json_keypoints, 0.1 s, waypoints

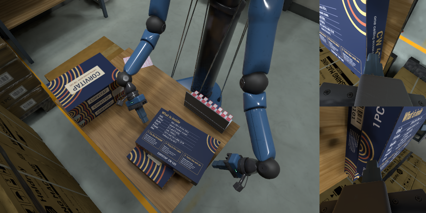R 546 69 788, 20 80 -56, -50 58 65, 0. L 479 454 792, 26 -62 -74, -1 77 -64, 0. Base. Camera 807 444 1694, -35 -36 -86, -70 71 -1
{"right": {"points": [522.7, -27.1, 855.7, 551.3, 63.6, 781.9, 541.4, 75.1, 794.9]}, "left": {"points": [447.5, 528.2, 881.3, 478.9, 462.1, 785.8, 479.1, 446.7, 798.6]}, "base": [0.0, 0.0, 0.000]}

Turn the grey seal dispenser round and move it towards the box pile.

{"right": {"points": [522.7, -28.4, 859.3, 560.1, 51.8, 773.5, 530.7, 83.8, 808.8]}, "left": {"points": [447.2, 528.7, 884.4, 477.8, 478.2, 775.7, 477.4, 431.8, 813.7]}, "base": [-0.2, 0.0, 0.000]}
